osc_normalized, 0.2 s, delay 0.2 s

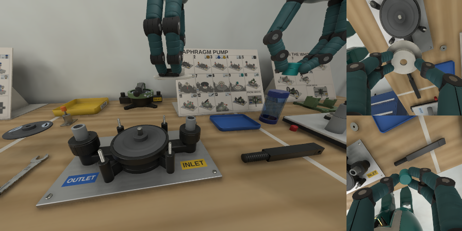R 427 -214 210, 1 1 -100, -24 -97 -1, 12, tips 0 -15 145, 12 14 147, -12 13 147. L 417 0 208, -1 -1 -100, 97 -25 0, 34, tips 0 26 145, 12 -26 147, -12 -24 146. Base. Head 0 25. Camera 200 0 213, 91 0 -42, 0 -100 0

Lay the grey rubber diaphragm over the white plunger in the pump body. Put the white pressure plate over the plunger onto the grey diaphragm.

[0.000, 0.000, 0.000, 0.000, 0.000, 0.000, 1.00, 0.000, 0.000, 0.000, 0.000, 0.000, 0.000, 0.000, 0.000, 0.000, 0.000, 0.000, 0.000, 0.000, 0.000, 0.000, 0.69, 0.000, 0.000, 0.000, 0.000, 0.000, 0.000, 0.000, 0.000, 0.000, 0.010, 0.002, 0.100, 0.000, 0.000]
